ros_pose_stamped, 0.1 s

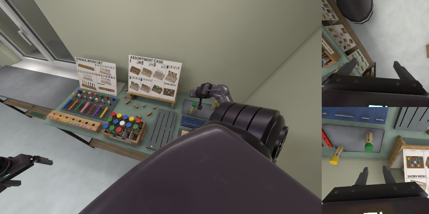R 346 -579 1033, 39 -40 -83, 72 70 0, 42. L 509 342 1068, 0 0 -100, 0 100 0, 110. Base. Head -41 54. Camera 109 -48 1633, 44 -38 -81, -65 -76 0
right_pose: {position: {x: 0.3457, y: -0.5785, z: 1.0332}, orientation: {x: 0.374, y: 0.880, z: -0.112, w: 0.270}}
right_gripper: {position: 0.0424}
left_pose: {position: {x: 0.5093, y: 0.3423, z: 1.0678}, orientation: {x: 0.000, y: -1.000, z: 0.001, w: 0.001}}
left_gripper: {position: 0.1100}
base: {forward: 0.0000, left: 0.0000, turn_left: 0.000}
head: {pan: -0.711, tilt: 0.948}

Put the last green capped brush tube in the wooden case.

right_pose: {position: {x: 0.3375, y: -0.5966, z: 0.9918}, orientation: {x: 0.376, y: 0.878, z: -0.115, w: 0.273}}
left_pose: {position: {x: 0.5095, y: 0.3421, z: 1.0677}, orientation: {x: 0.000, y: -1.000, z: 0.001, w: 0.001}}
base: {forward: -0.0001, left: -0.0001, turn_left: 0.000}
